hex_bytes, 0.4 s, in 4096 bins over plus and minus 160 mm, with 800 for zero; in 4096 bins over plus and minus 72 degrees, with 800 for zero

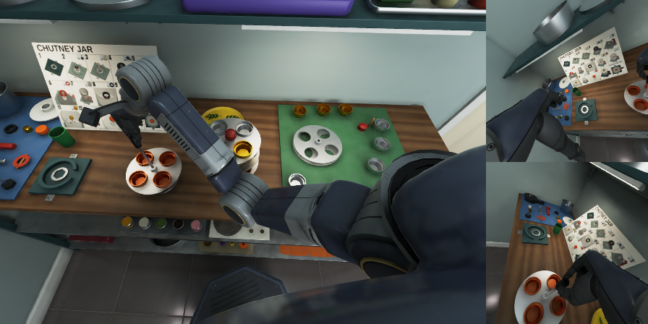R -286 443 361, -9 99 -11, -79 0 62, 5, tips 16 33 125, 15 60 126, 7 45 65, -10 43 57, -21 41 52. L -510 262 207, 0 100 0, 38 0 -92, 96, tips 15 12 123, 21 -106 124, 4 -106 125, -13 -107 122, -28 -104 102. Base. Head -22 57. Camera 655, 0 84 54, 100 0 0

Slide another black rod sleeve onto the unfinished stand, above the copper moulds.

7E680787B80285A800FFF800800800800800800800800800800800800800800800800800800800800800000800800800800800800800800800800800800800800800800800800800800
